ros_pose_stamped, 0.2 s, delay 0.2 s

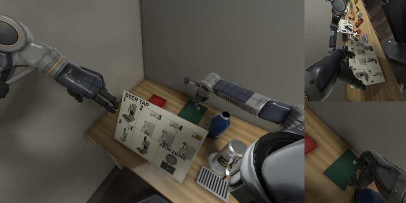R 518 -419 129, -10 15 -98, 73 -66 -18, 20, tips 17 23 106, 17 71 107, 6 44 74, -10 40 66, -21 39 60. L 420 62 403, 19 -8 -98, 54 84 4, 96, tips 15 12 123, 23 -106 124, 6 -106 125, -10 -40 67, -21 -39 60. Base. Head -17 49. Camera 109 -24 725, 63 -20 -75, -30 -95 0
right_pose: {position: {x: 0.5181, y: -0.4192, z: 0.1287}, orientation: {x: -0.910, y: -0.405, z: 0.016, w: 0.089}}
right_gripper: {position: 0.0196}
right_thumb: {thumb_x: 0.0166, thumb_y: 0.0227, thumb_z: 0.1061}
right_index: {index_x: 0.0168, index_y: 0.0711, index_z: 0.1073}
right_middle: {middle_x: 0.0063, middle_y: 0.0436, middle_z: 0.0743}
right_ring: {ring_x: -0.0096, ring_y: 0.0403, ring_z: 0.0661}
right_little: {little_x: -0.0213, little_y: 0.0390, little_z: 0.0596}
left_pose: {position: {x: 0.4201, y: 0.0619, z: 0.4026}, orientation: {x: 0.284, y: 0.953, z: -0.010, w: 0.102}}
left_gripper: {position: 0.0960}
left_thumb: {thumb_x: 0.0151, thumb_y: 0.0123, thumb_z: 0.1230}
left_index: {index_x: 0.0232, index_y: -0.1055, index_z: 0.1243}
left_middle: {middle_x: 0.0059, middle_y: -0.1062, middle_z: 0.1253}
left_ring: {ring_x: -0.0100, ring_y: -0.0398, ring_z: 0.0667}
left_little: {little_x: -0.0210, little_y: -0.0389, little_z: 0.0597}
base: {forward: 0.0000, left: 0.0000, turn_left: 0.000}
head: {pan: -0.302, tilt: 0.849}

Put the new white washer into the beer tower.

right_pose: {position: {x: 0.5323, y: -0.4523, z: 0.0783}, orientation: {x: -0.958, y: -0.284, z: -0.006, w: 0.019}}
right_thumb: {thumb_x: 0.0166, thumb_y: 0.0226, thumb_z: 0.1061}
right_index: {index_x: 0.0167, index_y: 0.0712, index_z: 0.1073}
right_middle: {middle_x: 0.0063, middle_y: 0.0436, middle_z: 0.0744}
right_ring: {ring_x: -0.0096, ring_y: 0.0403, ring_z: 0.0662}
right_little: {little_x: -0.0210, little_y: 0.0389, little_z: 0.0589}
left_pose: {position: {x: 0.4200, y: 0.0618, z: 0.4027}, orientation: {x: 0.284, y: 0.953, z: -0.011, w: 0.102}}
left_thumb: {thumb_x: 0.0150, thumb_y: 0.0120, thumb_z: 0.1231}
left_index: {index_x: 0.0231, index_y: -0.1057, index_z: 0.1242}
left_middle: {middle_x: 0.0060, middle_y: -0.1062, middle_z: 0.1253}
left_ring: {ring_x: -0.0100, ring_y: -0.0398, ring_z: 0.0666}
left_little: {little_x: -0.0213, little_y: -0.0387, little_z: 0.0602}
head: {pan: -0.299, tilt: 0.848}
